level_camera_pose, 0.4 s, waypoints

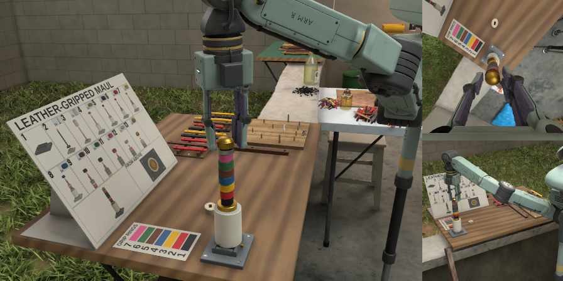R 15 250 622, 0 100 0, 95 0 31, 38. Base. Camera 492, -1 38 92, 100 4 0
R504563406500600500595500531038 B500500500

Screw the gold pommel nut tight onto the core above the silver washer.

R504563406500600500538500593038
